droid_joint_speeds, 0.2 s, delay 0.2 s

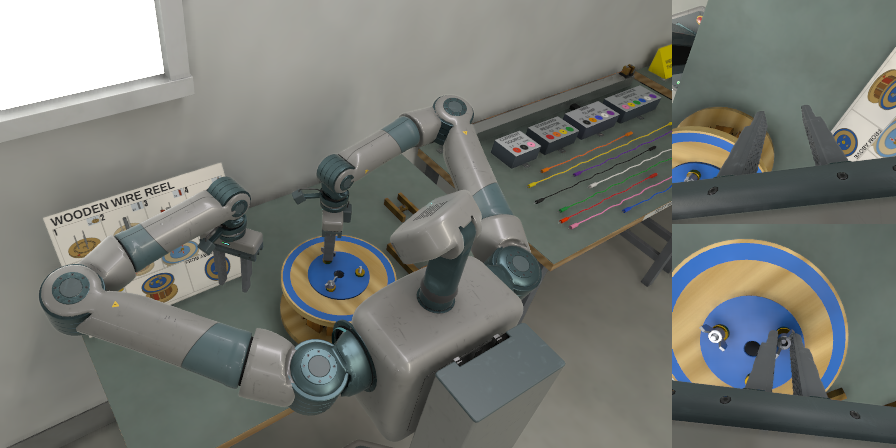R joints 106 24 -96 123 -78 83 -139, 455 -46 1033, 0 0 -100, 84 -55 1, 18. L joints 105 49 -88 129 106 -94 -150, 453 216 1068, 0 0 -100, 78 63 0, 48. Torso joints 703. Base. Camera -363 559 2115, 57 -43 -69, -54 -84 8

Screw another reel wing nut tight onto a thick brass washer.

[-0.01, 0.00, 0.00, -0.01, -0.01, 0.00, -0.01, 0.94, 0.00, 0.00, 0.00, 0.00, 0.00, 0.00, 0.00, 0.63, 0.000, 0.000, 0.000, 0.00]
